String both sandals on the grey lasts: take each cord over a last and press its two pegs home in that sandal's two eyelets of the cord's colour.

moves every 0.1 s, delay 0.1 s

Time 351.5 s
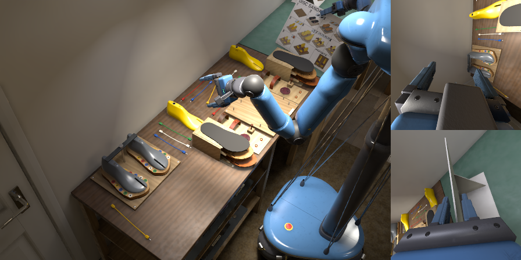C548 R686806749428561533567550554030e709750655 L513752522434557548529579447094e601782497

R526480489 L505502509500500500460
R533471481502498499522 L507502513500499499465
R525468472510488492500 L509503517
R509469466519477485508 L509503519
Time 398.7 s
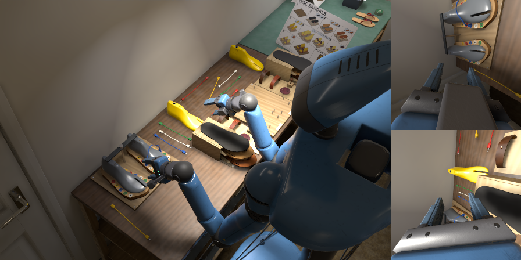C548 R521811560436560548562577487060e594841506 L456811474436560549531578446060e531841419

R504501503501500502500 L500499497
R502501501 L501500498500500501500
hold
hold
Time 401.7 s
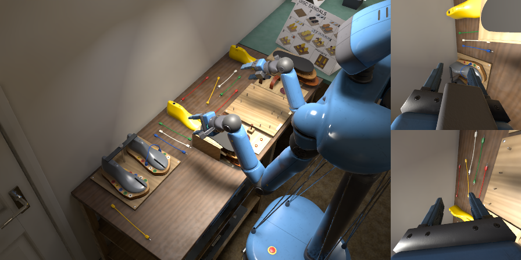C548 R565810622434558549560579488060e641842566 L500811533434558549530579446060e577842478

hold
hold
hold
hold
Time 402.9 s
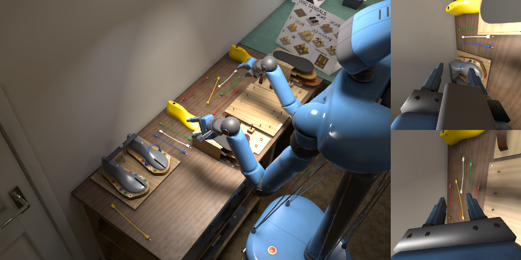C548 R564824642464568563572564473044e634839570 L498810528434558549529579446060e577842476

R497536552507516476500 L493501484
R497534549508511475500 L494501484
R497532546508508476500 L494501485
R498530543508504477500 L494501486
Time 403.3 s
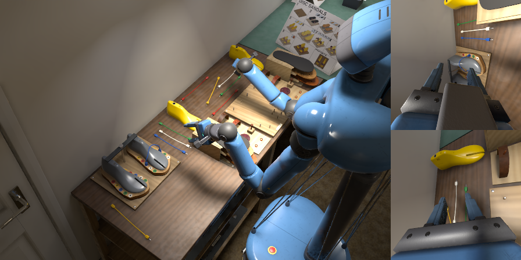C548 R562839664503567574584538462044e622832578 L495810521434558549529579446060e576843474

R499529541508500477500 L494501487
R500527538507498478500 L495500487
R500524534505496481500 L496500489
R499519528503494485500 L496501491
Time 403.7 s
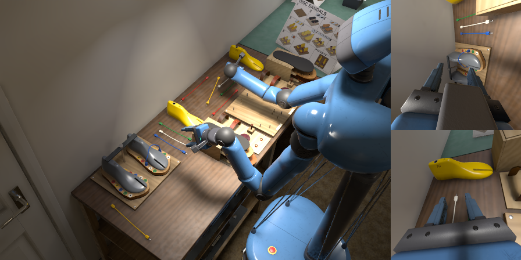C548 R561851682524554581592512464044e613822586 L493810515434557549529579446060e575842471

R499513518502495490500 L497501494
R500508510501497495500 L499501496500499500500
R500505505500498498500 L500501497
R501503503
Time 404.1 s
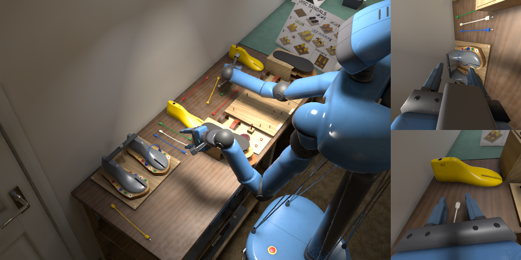C548 R561856689526549583595501470044e608815592 L492810512434558548530579446060e575842471

hold
hold
hold
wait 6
R500507502500500499482
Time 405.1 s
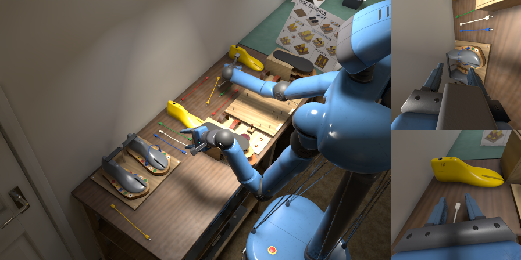C548 R561856689526549583595500470044e609815592 L492810512434558548530579446060e575842470

R500513504
R500516504
R500516502500499500500 L500501501
R500511501
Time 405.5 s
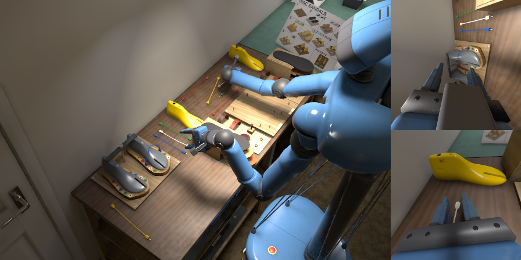C548 R561860690526548583595499470026e607811594 L492810512434558548530579447060e575842470

R500507500 L501501500
hold
R500502499
R500501500500500500474
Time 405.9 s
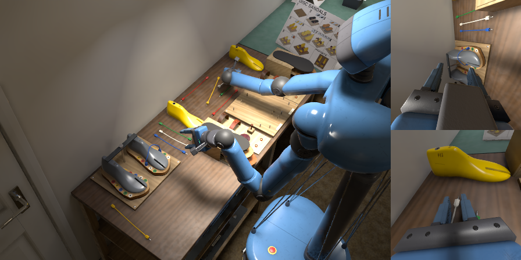C548 R561863691526548584596500471026e606810595 L492810512434558548530579447060e575842470

hold
hold
hold
hold
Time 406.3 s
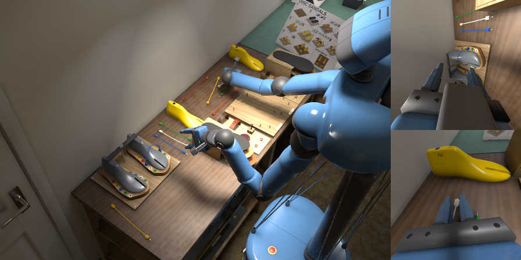C548 R561864691526548584596499471013e606810595 L492810513434558548530579446060e575842470

hold
hold
hold
R500493499
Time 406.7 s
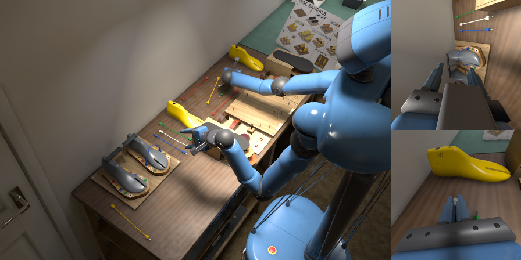C548 R561864691526548584596499471010e606810595 L492810513434558548530579446060e575842470

R497484497499501502500
R487474488494505507500
R476465477489508513500
R468460469485509517500
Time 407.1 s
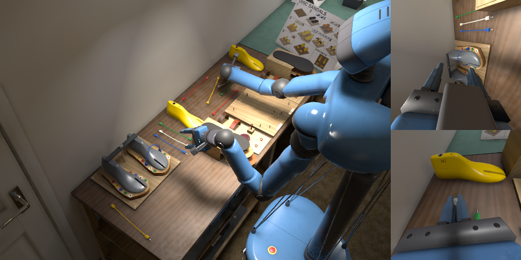C548 R557854687526555579594505466010e606812593 L492810513434558548530579446060e575842470

R464460465483507518500
R463459465482503518500
R463460464481500517500 L500501500
R463460464482496517500
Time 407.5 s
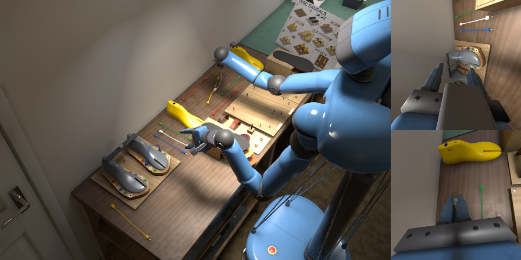C548 R544839674515576563588518457010e600806592 L492811512434558548530579447060e575842470

R463459464484493517500
R464459463486491516500
R464459463487488516500
R464460463488486516500
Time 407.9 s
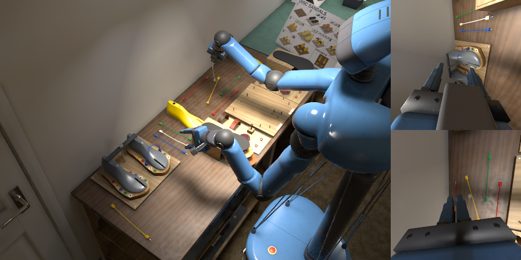C548 R526818656486590541587531461010e596799593 L492811513434558548530579446060e575842470

R466461464490486516500
R471467469492487514500
R478475475494489511500
R486484484497493508500
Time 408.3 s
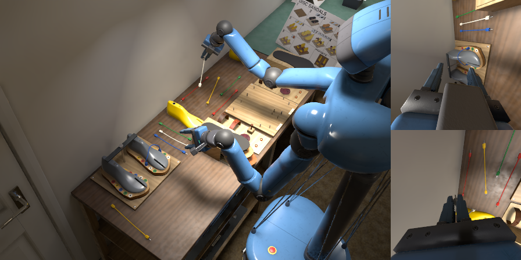C548 R512802641460589523585545473010e593794593 L492810512434558548530579447060e575842470

R492491491498496505500
R496497496
R498498498
R499500499500500501500
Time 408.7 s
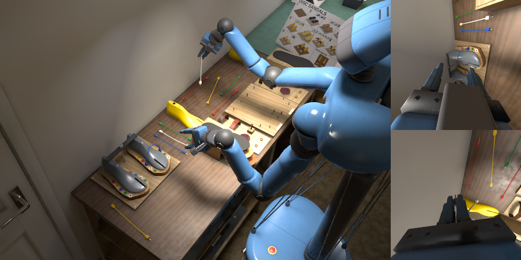C548 R509798638454587518584549477010e593793593 L492810513434558548530579446060e575842470

hold
hold
hold
hold
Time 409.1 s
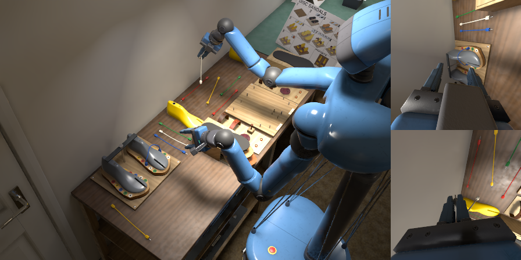C548 R509798637453586518583550477010e593794593 L492811512434558548530579447060e575842470

hold
hold
B500503500
B500510500
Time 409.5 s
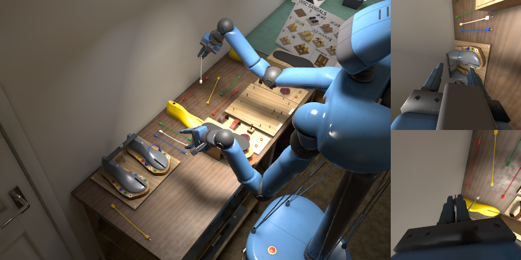C548 R509798637453586518583550477010e593794593 L492811512434558548530579446060e575842470

B500520500
B500530499
B500540499
B500547499
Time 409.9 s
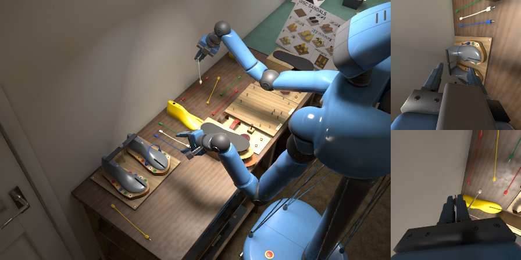C548 R505798632453586518583550476010e588794586 L488810507434558548530579446060e570842464

B500552500
B500556499
B500558499
B500559499
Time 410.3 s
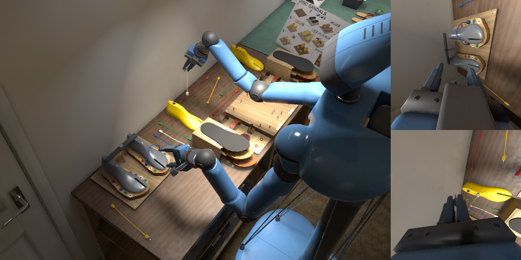C548 R490798611453586518583550476010e575794568 L472810486434558548530579446060e557842446

B500558499
B500555499
R501501500 B500550499
L501500501 B500544499
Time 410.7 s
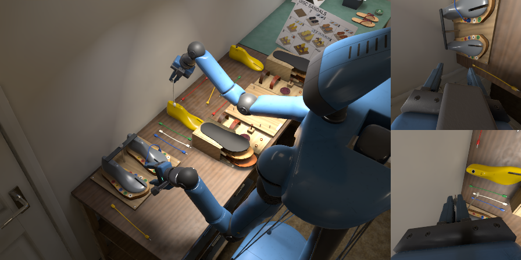C548 R475798590453586519583550476010e560794548 L457811466434558549530579446060e541842426

B499537499
B499528500
B500519500
B501509500
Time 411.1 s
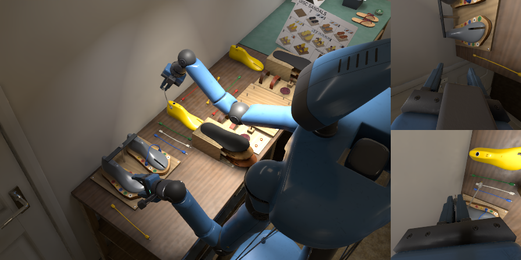C548 R466798578453586519583550476010e550794534 L448811453434558549530579446060e531842412

hold
hold
hold
L501501499500500501500
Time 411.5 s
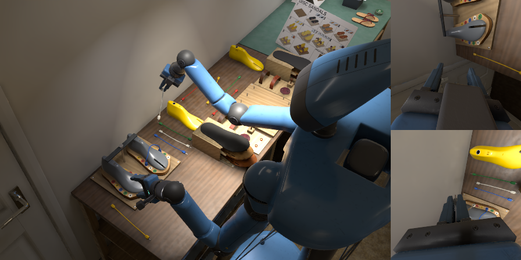C548 R466798578453586519583550476010e549794532 L447810454434558549529579446060e530842411

hold
L499501499
hold
hold
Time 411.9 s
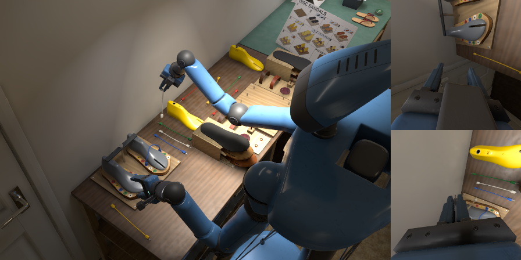C548 R465798578453586519583550476010e549794532 L447811453434557549529579446060e530843410

hold
hold
hold
hold
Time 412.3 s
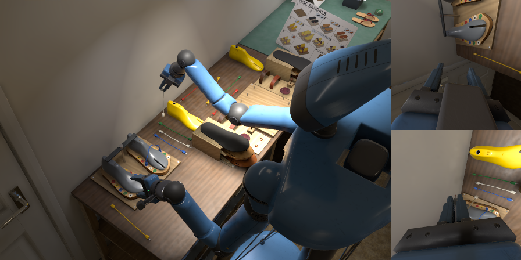C548 R466798578453586519583550476010e549794532 L447810453434557549529579446060e530843410

hold
hold
hold
hold
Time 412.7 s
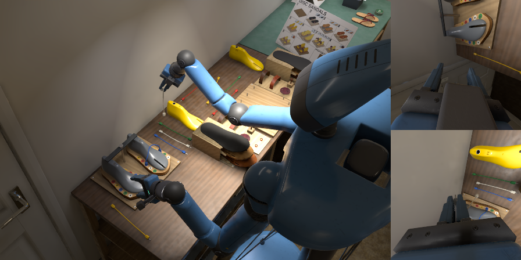C548 R466798578453586519583550476010e549794532 L447810453434557549529579446060e530843410

hold
hold
hold
hold
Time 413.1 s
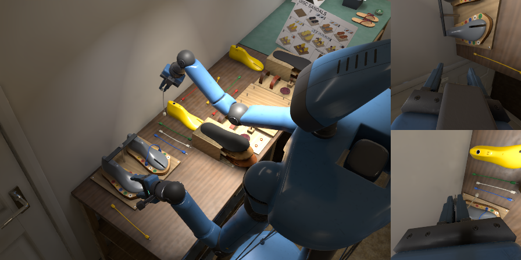C548 R466798578453586519583550476010e549794532 L447810453434557549529579446060e530843410

hold
hold
R502502491502499499500 L504506504503498496500
R505505481504499498500 L510512509506496491500
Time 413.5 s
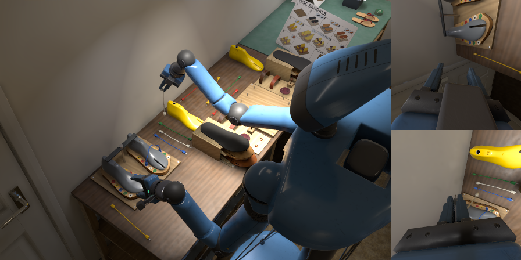C548 R466798578453586519583550476010e549794532 L447811453434557549529579447060e530843410

R509509465507498498500 L518521516510493483500
R512511450509497498500 L525530522513489475500
R514513440511496499500 L530536526514486471500
R516515437511496501500 L532537528513484469500
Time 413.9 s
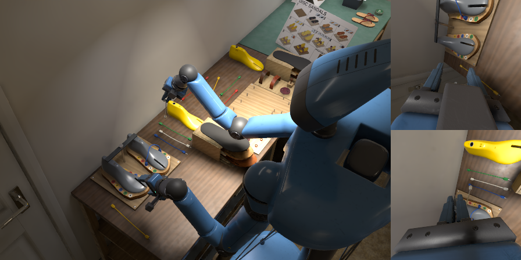C548 R470802560454585527585550485010e550804522 L456821462446567551559574466060e534843411

R516517436510494504500 L534538529511483468500
R515518436509492507500 L534538530509482468500
R514520436508490510500 L535538530507480468500
R511522439507489512500 L534537529505479470500
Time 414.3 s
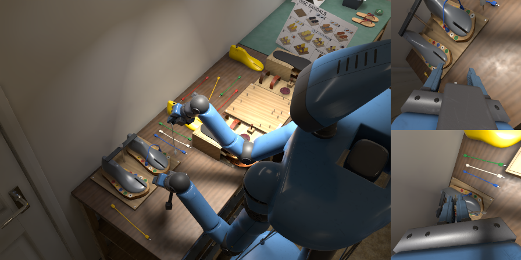C548 R476808535447577534582557500010e559822503 L469836473465578551589545493060e539844412

R507521447505489511500 L530534525502481474500
R504519458503491509500 L525527520500484479500
R501514473501494507500 L516518514500489486500
R500509486500496504500 L509510508500494493500
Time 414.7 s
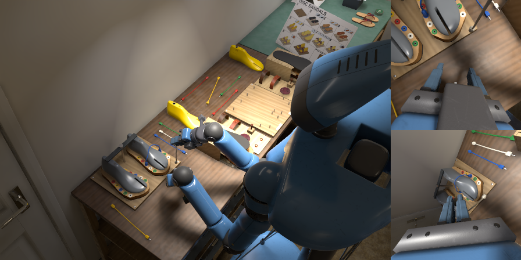C548 R480817511429564530570569517010e577836491 L483851485484587546597505523060e542845414

R499505493500498502500 L504505504500497496500
R500503496 L502503502
hold
R500501500 L500501499500500500500
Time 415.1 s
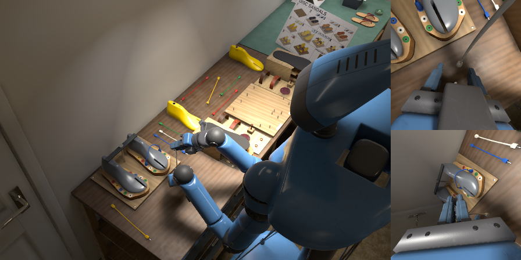C548 R480819508427562529567571519010e581838490 L485853487487588546596500527060e542845414

hold
L500501500
hold
hold
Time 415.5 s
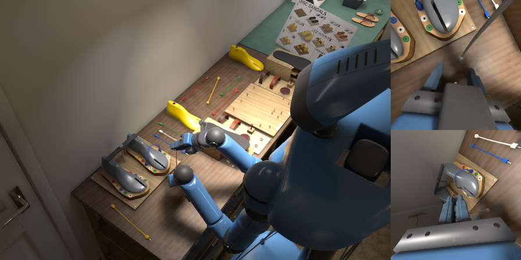C548 R480819508427562529567571519010e581838490 L485853487487588546596500528060e542845414

hold
hold
hold
hold
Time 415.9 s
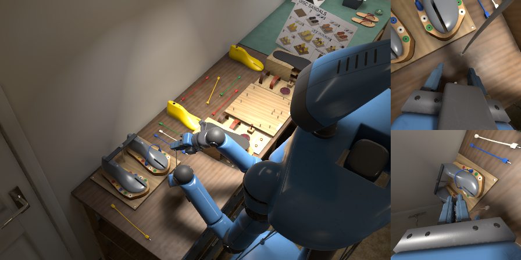C548 R480819508427562529567571519010e581838490 L485853487487588546596500527060e542845414

hold
hold
hold
hold
